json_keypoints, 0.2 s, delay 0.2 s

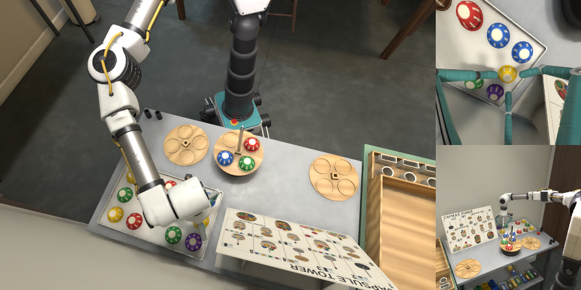R 628 -362 47, -1 0 -100, 51 86 -1, 50, tips 0 -31 171, 27 16 171, -27 16 170. Base. Camera 764 -328 879, -40 10 -91, 27 96 -1
{"arm": {"points": [629.8, -361.7, 167.2, 610.4, -391.5, 47.4, 646.3, -331.7, 47.0], "thumb": [0.0, -31.1, 170.5], "index": [27.1, 15.6, 170.5], "middle": [-27.2, 15.8, 170.5]}, "base": [0.0, 0.0, 0.000]}

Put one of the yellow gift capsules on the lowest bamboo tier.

{"arm": {"points": [638.4, -364.6, 151.6, 620.0, -394.9, 31.7, 657.7, -335.8, 31.5], "thumb": [0.0, -31.9, 171.0], "index": [27.0, 15.7, 170.5], "middle": [-26.8, 16.1, 170.7]}, "base": [0.1, 0.0, 0.000]}
